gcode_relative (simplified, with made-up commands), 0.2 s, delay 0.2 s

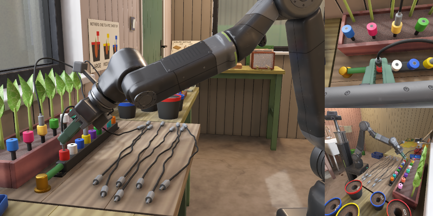R 728 -2 86, 69 -15 -71, -22 -98 0, 11. Base. Camera 522 716 314, -2 -98 -22, -100 2 0

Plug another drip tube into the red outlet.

G91 G1 X0.1 Y0.1 Z-10.8 A0.0 B1.0 C0.0 S0.0
